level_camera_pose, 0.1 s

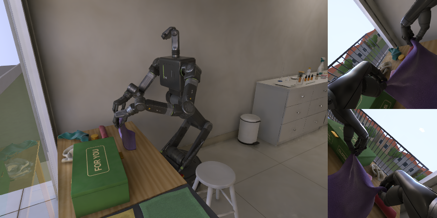R -337 532 1321, -19 96 -19, -69 -27 -68, 0, tips 17 45 121, 22 61 126, 4 53 124, -12 51 122, -27 53 110. L -292 534 1134, -26 96 5, 95 26 -17, 0, tips 15 -43 123, 22 -56 127, 3 -53 124, -13 -47 122, -28 -49 110. Base. Camera 1419, -1 35 94, 100 1 0
R416633580481596481431473432000t500500500i500500500m500500500r500500500l500500500 L427633534474596505595526483000t500500500i500500500m500500500r500500500l500500500 B500500500

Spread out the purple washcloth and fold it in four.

R416626576478595478433469432000t502521489i498481492m501494497r500501500l500501500 L429626530469595504594532487000t504475487i497521491m501507497
